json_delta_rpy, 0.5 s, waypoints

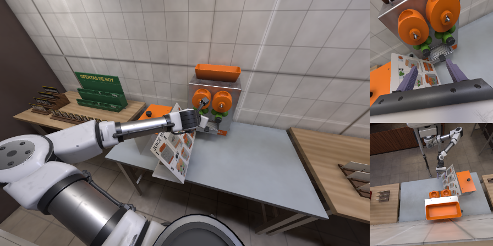R 745 73 326, 82 -8 -57, -19 -97 -14, 71. Base. Camera 252 20 714, 74 19 -65, 24 -97 0

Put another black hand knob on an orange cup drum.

{"arm": {"position": {"x": -0.2, "y": 0.3, "z": 0.1}}, "base": {"forward": -2.9, "left": 97.4, "turn_left": -0.1}}
